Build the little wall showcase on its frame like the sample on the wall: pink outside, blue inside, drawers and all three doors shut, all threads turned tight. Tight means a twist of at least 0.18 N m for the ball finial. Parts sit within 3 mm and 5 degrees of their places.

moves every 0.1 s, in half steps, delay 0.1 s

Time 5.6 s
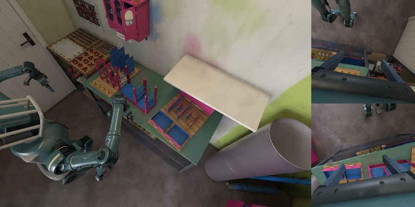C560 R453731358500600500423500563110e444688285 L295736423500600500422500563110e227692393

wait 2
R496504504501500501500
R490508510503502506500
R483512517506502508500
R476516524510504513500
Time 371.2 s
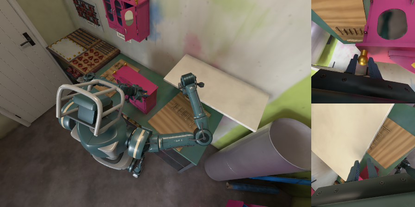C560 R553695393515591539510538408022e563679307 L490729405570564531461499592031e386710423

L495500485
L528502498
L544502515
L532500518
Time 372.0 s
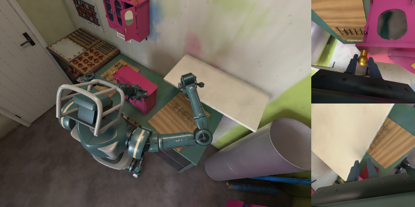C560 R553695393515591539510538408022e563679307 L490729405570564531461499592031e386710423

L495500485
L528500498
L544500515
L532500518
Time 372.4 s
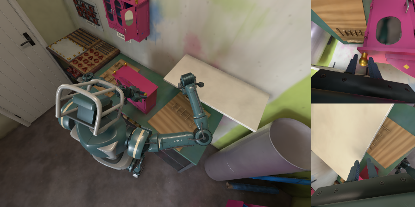C560 R553695393516591539510538408022e563679307 L488729403570564531460499592031e386709423

L505500515
L472500502
L456500485
L469500481
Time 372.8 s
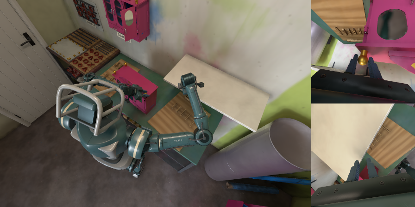C560 R553695393515591539510538408022e563679307 L490729405570564531460499592031e386710423

L497500484
L528500498
L544500515
L532500518
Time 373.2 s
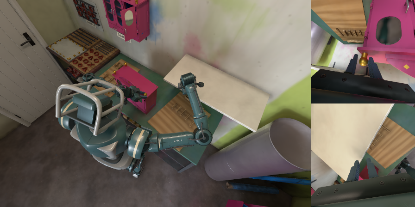C560 R553695393515591539510538408022e563679307 L488729403570564531460499592031e386710423

L505500515
L472500502
L456500485
L469500481
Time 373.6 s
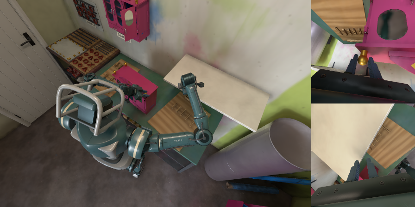C560 R553695393515591539510538408022e563679307 L490729405570564531461499592031e386710423

L497500484e507492501
L528500498
L544500515
L532500518
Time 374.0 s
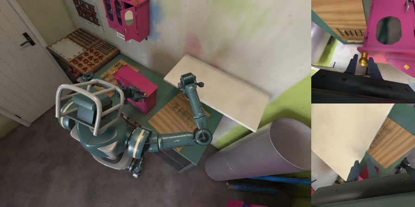C560 R553695393515591539510538408022e563679307 L488729403570564531460499592031e386709423

L505500515
L474500501
L456500485
L469500479
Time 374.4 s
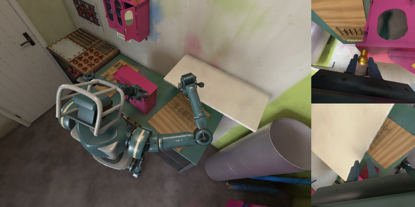C560 R553695393515591539510538408022e563679307 L490729405570564531460499592031e386709423

L495500485
L528502498
L546502514
L535500510
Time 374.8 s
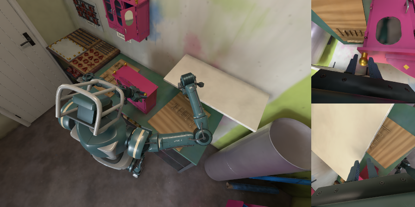C560 R553695393516591539510538408022e563679307 L489729403570564531460499592031e388710423

L516500502
hold
hold
hold
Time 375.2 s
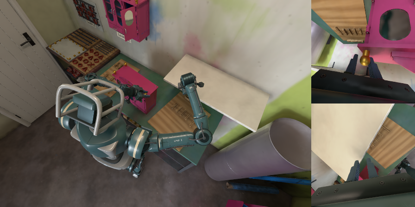C560 R553695393515591539510538408022e563679307 L492729405570564531460499592031e389710423

L500500504
L492500510
L472500502
L458500484
L469500479
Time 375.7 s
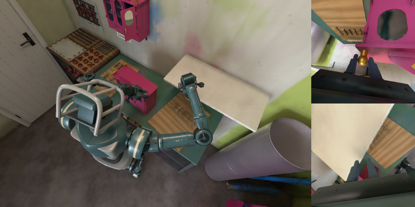C560 R553695393515591539510538408022e563679307 L490729405570564531461499592031e386710423

L494500483
L528500498e526492499
L544500515
L532500518
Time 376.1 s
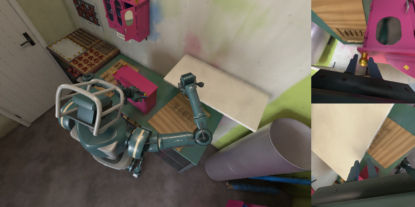C560 R553695393515591539510538408022e563679307 L488729403570564531460499592031e386710423

L505500515
L475500503
L456500485
L469500479
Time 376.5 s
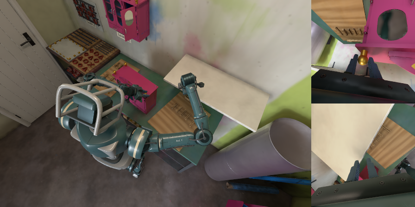C560 R553695393515591539510538408022e563679307 L490729405570564531461499592031e386710423

L495500485
L528500498
L544502515
L532500518
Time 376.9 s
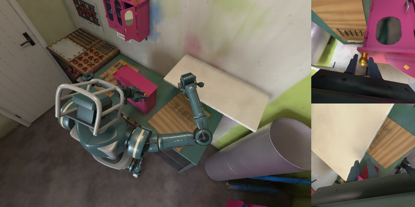C560 R553695393515591539510538408022e563679307 L488729403570564531460499592031e386710423

L505500515
L474500501
L456500485
L469500481e481496502
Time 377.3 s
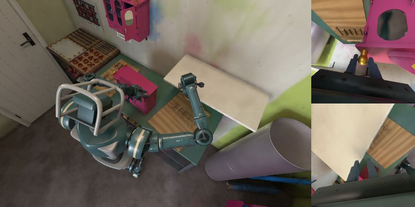C560 R553695393515591539510538408022e563679307 L490729405570564531460499592031e386710423

L495500485
L528500498
L544500515
L532500518
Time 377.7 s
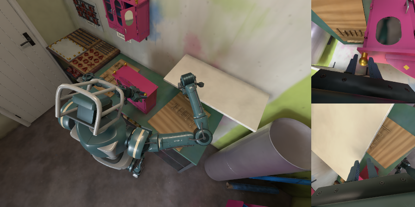C560 R553695393515591539510538408022e563679307 L488729403570564531460499592031e386710423

L505500515
L474500501
L456500485
L469500481
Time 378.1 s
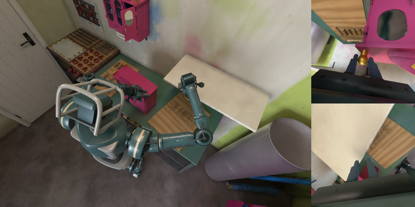C560 R553695393515591539510538408022e563679307 L490729405570564531460499592031e386710423

L495500485
L528500498
L544502515
L532500518
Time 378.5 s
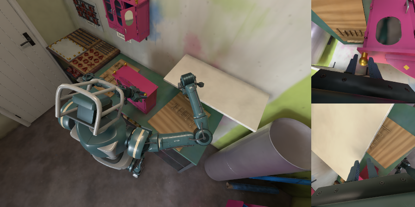C560 R553695393515591539510538408022e563679307 L488729403570564531460499592031e386710423

L505500515
L472500502e471494504
L456500485
L469500481
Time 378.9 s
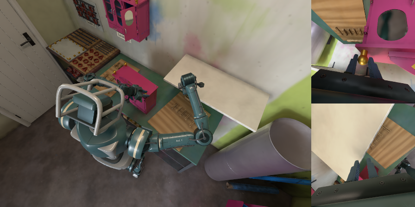C560 R553695393515591539510538408022e563679307 L489730405570564531460499592031e384710423

L494498483
L527500497
L544500515
L533500520
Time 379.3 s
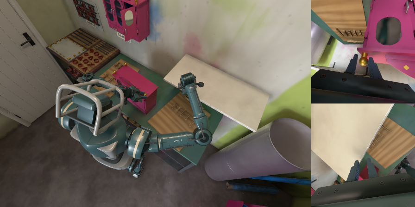C560 R553695393516591539510538408022e563679308 L488729403570564531460499591031e386710423

L507502516
L475500503
L456500485
L467500480
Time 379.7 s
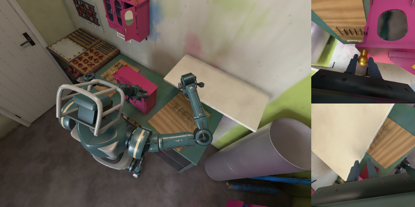C560 R553695393515591539510538408022e563679307 L490730405570564531461499592031e386710423

L492500482
L516500493
L525500506500498500500
L518500510500484500500
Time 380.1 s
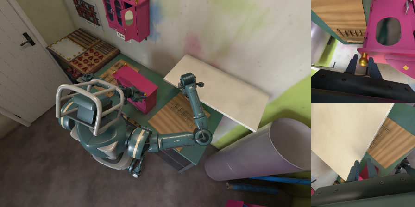C560 R553695393515591539510538408022e563679308 L487729403570564532460499591031e386710423

L506500508500470500500
L499500507500462500500
L498500505500462500500e550492493
L497500503500462500500
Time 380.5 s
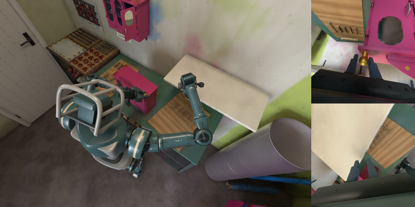C560 R553695393515591539510538408022e563679307 L489730404563564544444499583030e393711422

L498500501500464500500
L498502501500476500500
hold
L500500500
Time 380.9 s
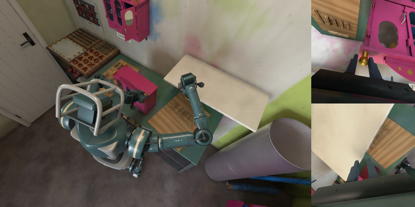C560 R553695393515591539510538408022e563679307 L488730405551564558425499567030e403710420

L500500500500500500470
hold
L500500500
L501500497500502500500
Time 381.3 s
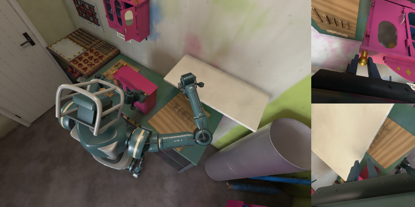C560 R553695393515591539510538408022e563679307 L488730405550564558425499566025e403710420

L501500497500504500500
L503500497500518500500
L503500497500532500500
L503500497500540500500
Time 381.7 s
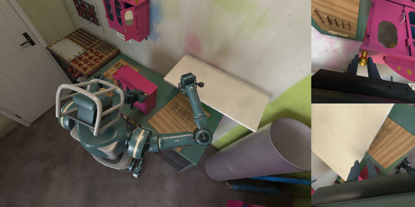C560 R553695393515591539510538408022e563679307 L488730405555564554430499572025e399710421

L503500497500540500500
L503500497500540500500e442498508
L503498497500538500500
L501498497500524500500
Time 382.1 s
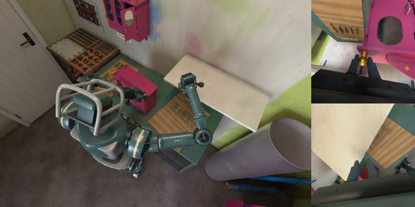C560 R553695393515591539510538408022e563679307 L489730404567564538451499587025e390710422

hold
hold
hold
L500498500502500499513
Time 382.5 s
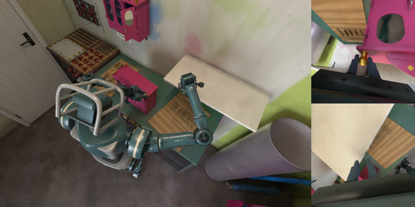C560 R553695393515591539510538408022e563679307 L489730404570564531460500592025e386710423

hold
hold
hold
L497500499
L483486492
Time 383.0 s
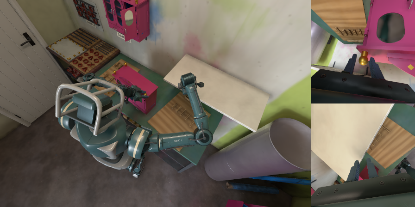C560 R553695393515591539510538408022e563679307 L489729404570564531460499592038e386710423

L463470486
L439454481502502505500
L421446485506506513504
L420458497511512519500e440442503
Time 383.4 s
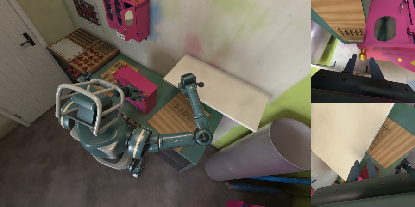C560 R553695393515591539510538408022e563679307 L481723401570565531461498592038e381706423

Re499500498 L425476509516516526500e440448498
L429484517518518529500
L432488520518518531500
L435488521518516529500
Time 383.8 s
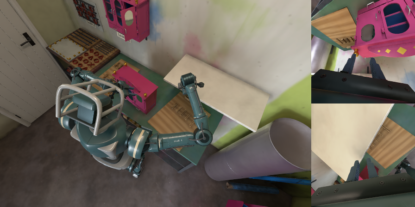C560 R553695393515591539510538408022e563679307 L465717402561572532472482594042e369696423

L435488521518516529500
L433492521518518529500
L436496522518518529500
L438506528518516531500
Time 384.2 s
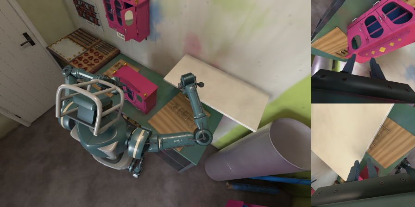C560 R553695393515591539510538408022e563679307 L450714407549580535490465593042e359690421

L442518533517516532500
L445534538516516530500
L446548542516516530500
L448562545514518531500
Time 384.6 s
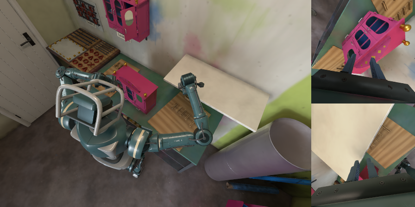C560 R553695393515591539510538408022e563679307 L438718414535585540511454588042e350690417

L452576550515518533500
L457584550515516533500e475526489
Re500500500 L457586550514516531500e479524488
L458584548512516532500e484526490
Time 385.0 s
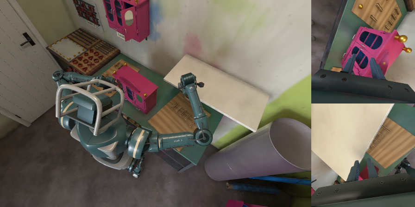C560 R553695393515591539510538408022e563679307 L426736425518587547536450579042e342697413

L458580543510516533500e490522493
L459578540510516533500
L458574539510516533500
L458570534510516533500
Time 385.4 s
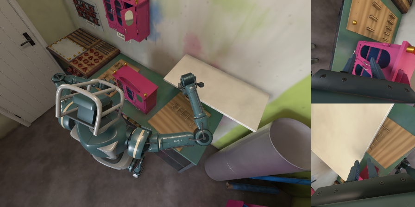C560 R553695393515591539510538408022e563679307 L417754435503585552557456569042e340702412

L459568530508516533500
L460566527508516533500
L460566529508516533500
L460566529508516533500
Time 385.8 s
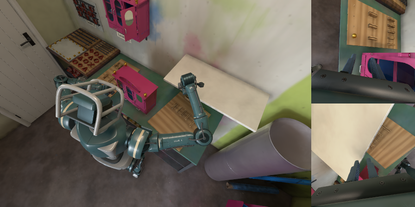C560 R553695393515591539510538408022e563679307 L409767441491581557573466559042e340706412

L460566529508516533500
L460566529508516533500
L460564529508516533500e523520507
L462562528508516533500e524518509
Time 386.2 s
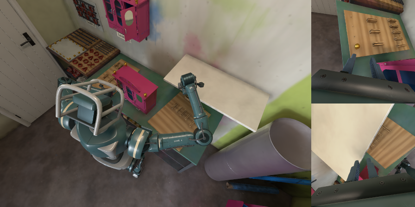C560 R553695393515591539510538408022e563679307 L400781447478573564586483548042e343711413

L465560529507514530500
L471550528505508520500
L480536529502504510500
L490518518
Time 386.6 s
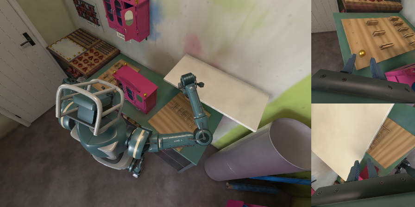C560 R553695393515591539510538408022e563679307 L393794454470564571592500539042e347715414

L498504505
hold
hold
hold
L495514513
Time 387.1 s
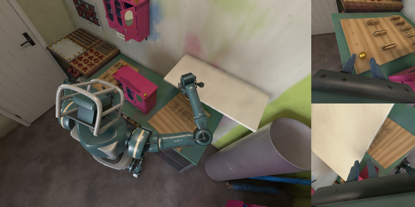C560 R553695393515591539510538408022e563679307 L391796456470564571592501538042e348716414

L488526527
L486530533499498498500
L488526527
L494514516500500500500
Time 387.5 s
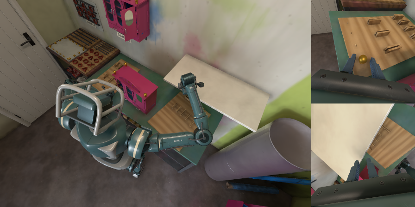C560 R553695393515591539510538408022e563679307 L389801461470564570592501539042e348717414

L498504505
hold
L499500498500500500480
hold
L500500500
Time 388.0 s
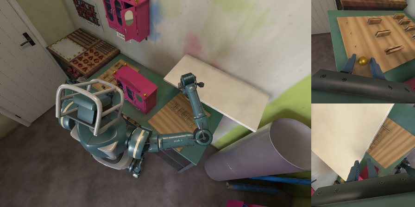C560 R553695393515591539510538408022e563679307 L389802462470564571592501539037e349718414

hold
hold
hold
L500500500500500500495
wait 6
L500476500
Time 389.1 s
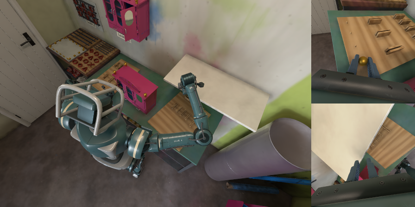C560 R553695393515591539510538408022e563679307 L389802462470564571592501539025e349718414

L502450499
L506430495498504501500
L514418487498508505500e480456500
L527412477496514511500e488454503
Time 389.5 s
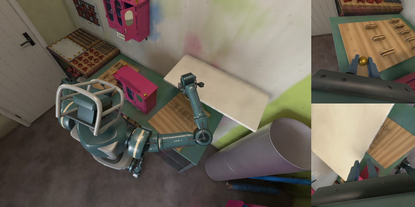C560 R553695393515591539510538408022e563679307 L390789461471564571593502536025e344711413

L542410466495520513500e496456506
L547410459494526516500
L550412456492528517500
L550412455492526517500
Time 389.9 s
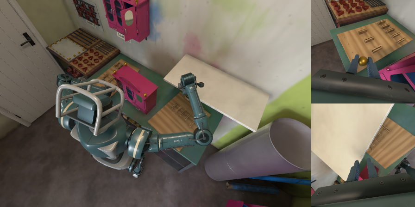C560 R553695393515591539510538408022e563679307 L400769453477565572597514518025e344702415

L550410455492526517500
L552410455492526517500
L553412457492528517500
L557414457492526512500
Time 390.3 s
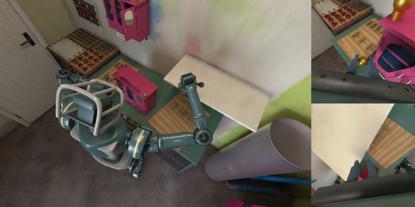C560 R553695393515591539510538408022e563679307 L409752444482566573597525500025e347695416

L560416458493524508500e536448512
L566418457492524501500e539446509
L571420459491522495500
L579424460491522489500
